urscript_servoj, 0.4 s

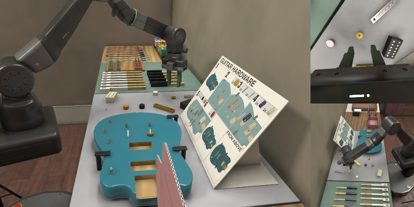R joints -7 56 57 0 65 156, 712 18 887, 3 0 -100, 51 -86 2, 40. Torso joints 435. Camera 149 -920 1303, 40 81 -43, 90 -44 2
servoj([-0.1288, 0.9726, 1.0025, -0.0028, 1.1296, 2.7304])
rq_move(163)
set_torso([0.435])

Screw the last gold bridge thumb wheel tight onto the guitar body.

servoj([-0.1482, 1.0594, 0.9406, -0.0031, 1.1364, 2.7153])
